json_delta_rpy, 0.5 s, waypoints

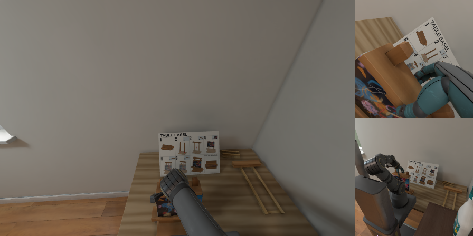R 294 134 257, -10 -17 -98, 99 2 -10, 53, tips 13 8 105, 18 73 105, 3 74 105. Base. Camera 28 154 781, 84 -5 -53, -5 -100 0

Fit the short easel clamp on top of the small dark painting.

{"arm": {"position": {"x": -2.5, "y": -0.3, "z": -7.4}, "rotation": {"roll": 0.0, "pitch": 0.0, "yaw": 0.1}, "grip": 0.49, "thumb": {"thumb_x": 0.0, "thumb_y": -1.1, "thumb_z": 0.0}, "index": {"index_x": 0.0, "index_y": 1.1, "index_z": 0.0}, "middle": {"middle_x": 0.0, "middle_y": 1.1, "middle_z": 0.1}}, "base": {"forward": -0.1, "left": 0.0, "turn_left": 0.0}}
